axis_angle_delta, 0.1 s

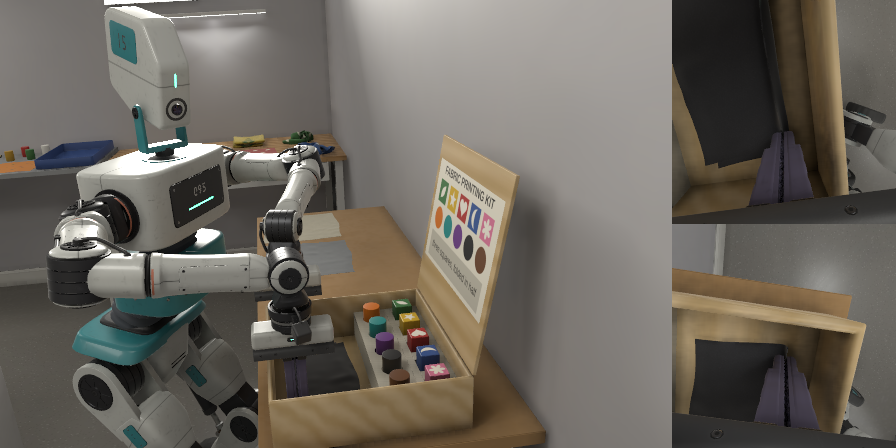R 513 -329 27, 0 -1 -100, -89 -46 0, 2. L 418 -144 29, 0 -1 -100, -88 -47 1, 2. Base. Camera 883 -1063 642, -34 88 -33, 94 34 -5

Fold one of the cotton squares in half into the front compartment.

right position: 0.0 -0.1 0.1; rotation: 0.89 0.44 0.04 0.2; gripper: 0.0
left position: 0.0 0.1 0.0; rotation: 0.60 0.50 -0.62 0.4; gripper: 0.0
base: 0.0 0.0 0.0
